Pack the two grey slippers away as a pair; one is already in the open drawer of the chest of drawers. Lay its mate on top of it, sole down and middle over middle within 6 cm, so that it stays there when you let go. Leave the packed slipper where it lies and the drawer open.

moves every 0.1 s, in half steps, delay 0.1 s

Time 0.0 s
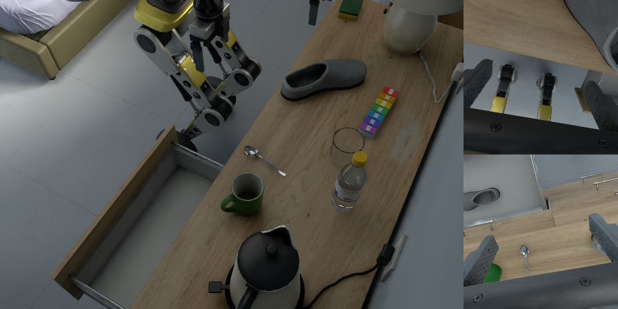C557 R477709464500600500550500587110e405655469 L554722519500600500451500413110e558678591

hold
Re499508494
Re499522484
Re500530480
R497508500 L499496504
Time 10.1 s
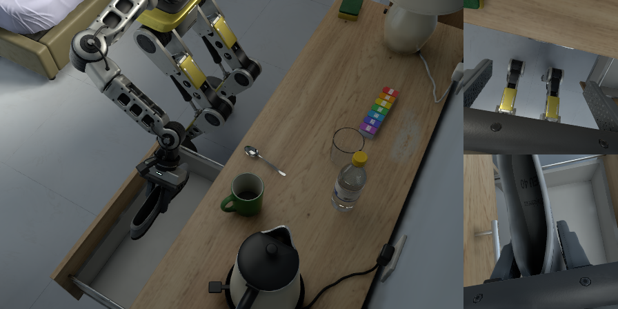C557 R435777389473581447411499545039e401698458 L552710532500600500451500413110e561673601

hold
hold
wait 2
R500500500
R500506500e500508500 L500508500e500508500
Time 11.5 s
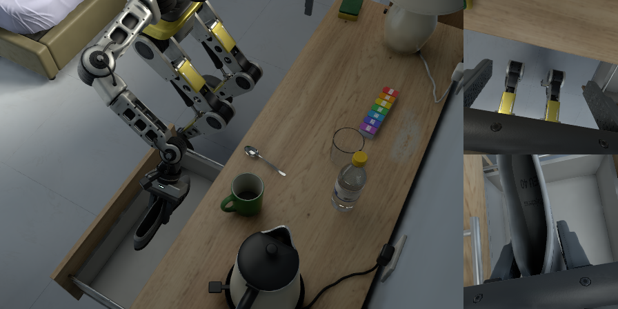C557 R435792388473581447411500545039e403711457 L552725532500600500451500413110e561687601

R500540500e500540500 L500542500e500540500
R500538500e499540502 L500538500e500538500
R500538500e499540502 L500540500e500540500
R502538501e499540502 L500540500e500540500
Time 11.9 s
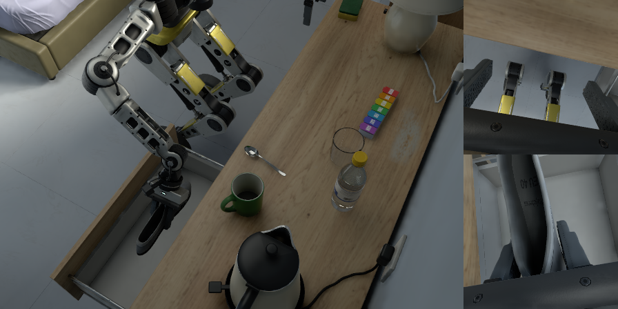C557 R435802388473581447411500545039e403720457 L552734532500600500451500413110e561696601

R502536501e497540500 L500536500e500538500
R500528500e492540504 L500526500e498534499
Re492526504 L500514500
hold
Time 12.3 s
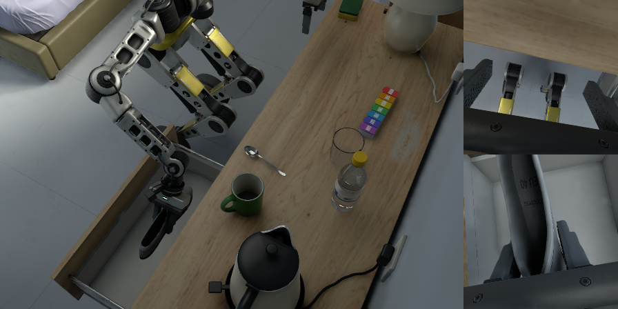C557 R435809388473581447411500545039e402729457 L552742532500600500451500413110e561705601

hold
R500502500
hold
hold
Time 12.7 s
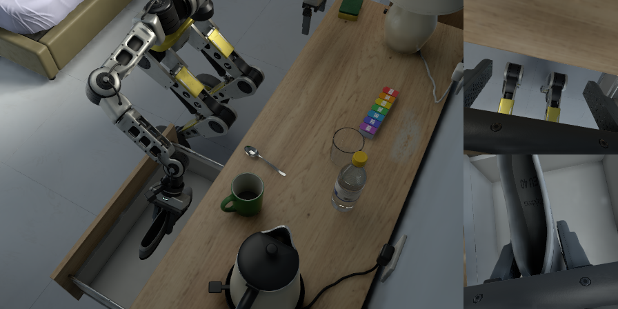C557 R435810388473581447411500545039e402730457 L552742532500600500451500413110e561705601

R502512501
R502532501
R500556500
R501576498e545514481 Le500498500
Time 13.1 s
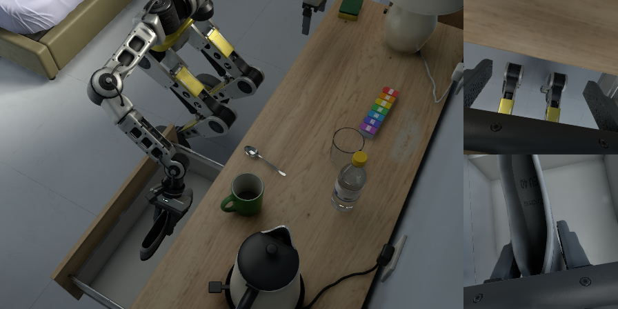C557 R435813388473581447411500545039e404730456 L552742532500600500451500413110e561705601

R501588498500498500500e552530482
R500604500e562544482
R508594486e572550485 L500500500
R518574466e583556491
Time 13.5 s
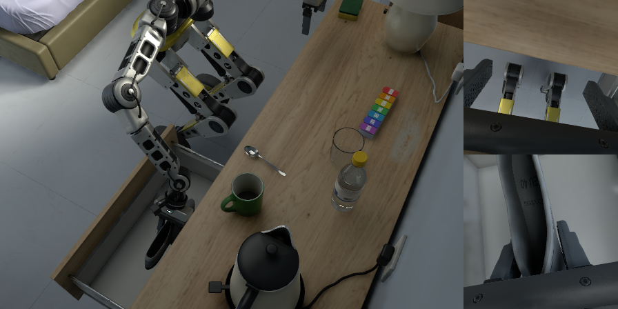C557 R435832387473580447411499545039e416735452 L552743532500600500451500413110e561705601

R522556459
R519540462
R512526474
R506522489
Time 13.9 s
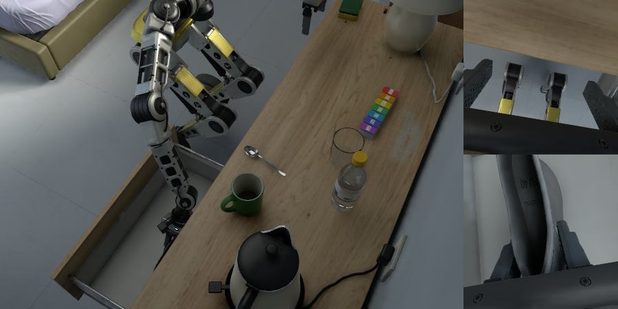C557 R439846379473581447411500545039e432748452 L552742532500600500451500413110e561705601

R502514497
hold
hold
hold
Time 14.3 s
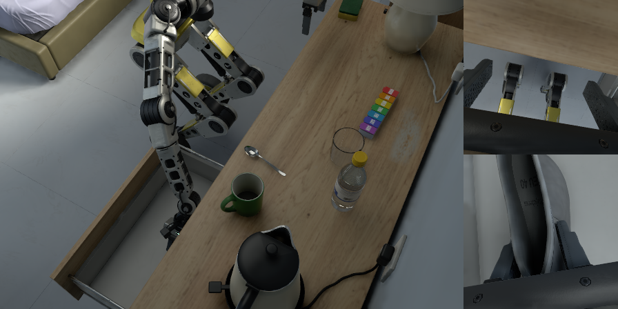C557 R440849378473580447410500544039e436753453 L552742532500600500451500413110e561705601

hold
hold
R498498499
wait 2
R500500500500500500540
R500500500500500500540
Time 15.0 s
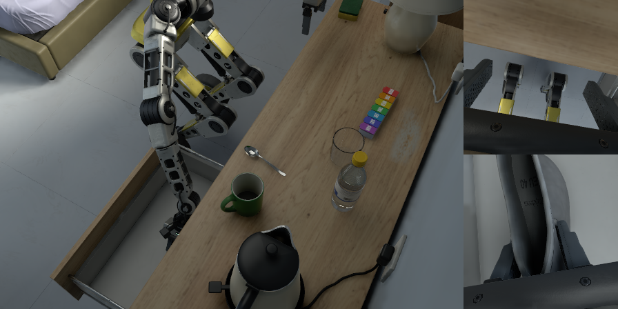C557 R440849378473580447410500545039e435753453 L552742532500600500451500413110e561705601

R500500500500500500540
R500500500500500500532
hold
hold
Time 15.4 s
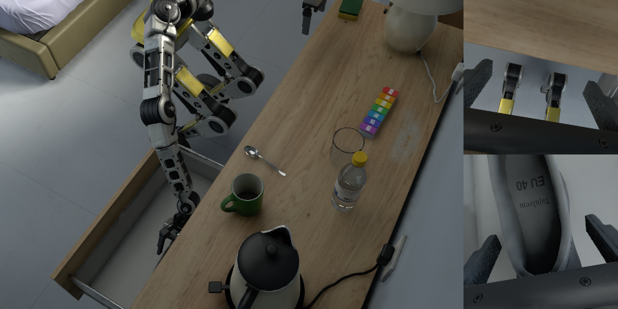C557 R439849378473580447410500545110e436753453 L552742532500600500451500413110e561705601

hold
R504490508
R510472520
R517448533e446442488
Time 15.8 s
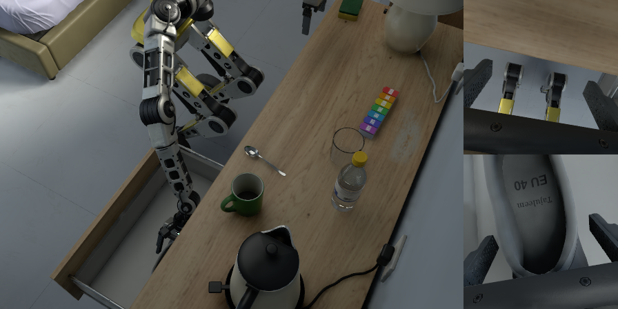C557 R440848378473580447410500545110e435751453 L552743532500600500451500413110e561705601

R521428544e433436491
R514416551
R497414556
R477416553
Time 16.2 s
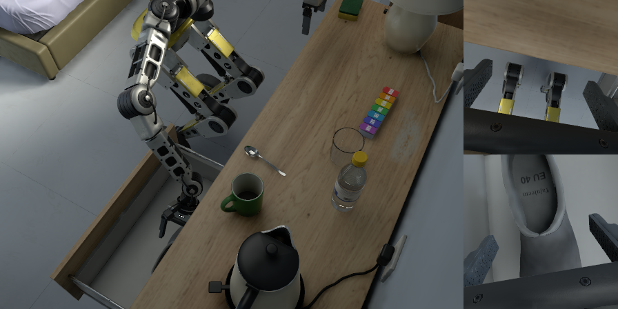C557 R443833388473580447410500544110e421738451 L552742532500600500451500413110e561705601

R458418548
R446422547
R446426544
R455440536
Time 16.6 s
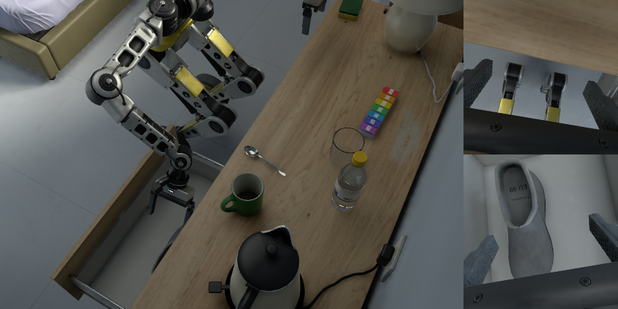C557 R436815399474580447410500545110e399729459 L552742532500600500451500413110e561705601

R468458526
R482478514
R494492505
hold
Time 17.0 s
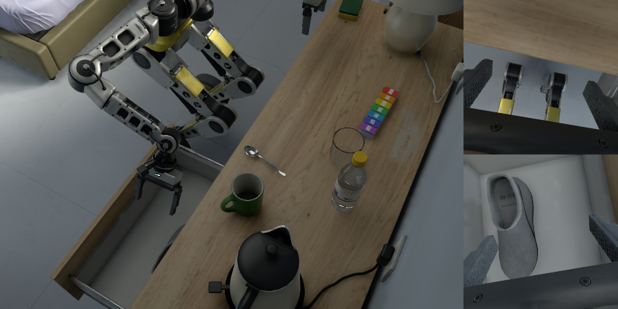C557 R428805405474580447410500545110e388726466 L552742532500600500451500413110e561705601

hold
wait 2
R500502500
hold
hold
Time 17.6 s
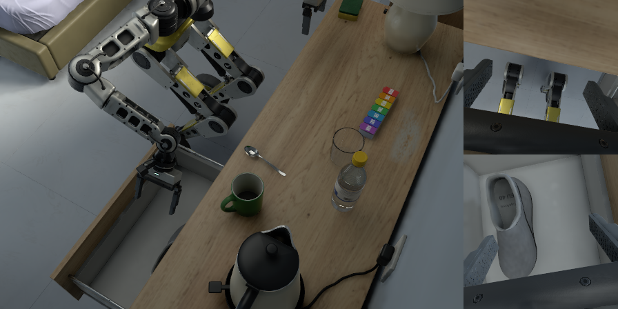C557 R428805405473580447411500545110e388726466 L552742532500600500451500413110e561705601

hold
hold
hold
hold
